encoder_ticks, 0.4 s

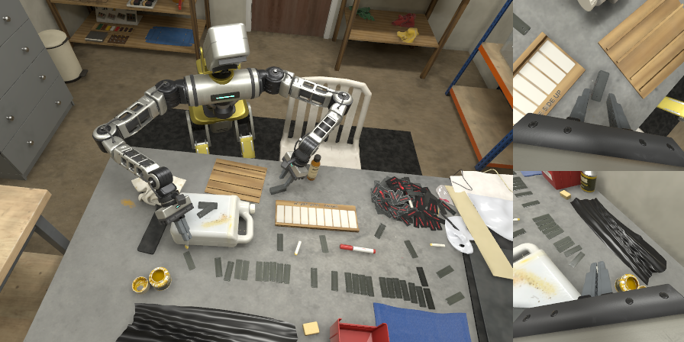R joints 89 52 -84 92 68 -51 0, 629 -231 887, 71 22 -67, 57 -74 36, 1. L joints 82 58 -84 110 -83 75 -29, 420 183 781, 2 -34 -94, -98 -18 5, 32. Torso joints 244. Base. Camera 1090 -158 1848, -56 18 -81, 25 97 4
3066,2644,1092,3096,2826,1462,2048,1,2978,2713,1094,3301,1108,2899,1716,32,244,0,0,2048

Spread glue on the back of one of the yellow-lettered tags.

3070,2559,1107,2743,3008,1382,2017,0,2961,2731,1083,3315,1091,2874,1636,32,245,0,0,2048
